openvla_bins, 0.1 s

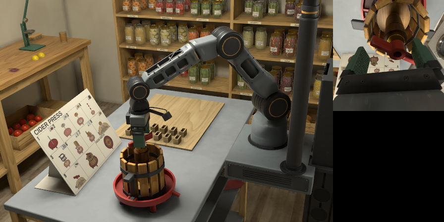R -88 92 1451, 5 90 44, -12 44 -89, 90. Base. Camera 971, -5 -90 -44

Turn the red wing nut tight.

117 124 138 128 118 125 244 128 128 128
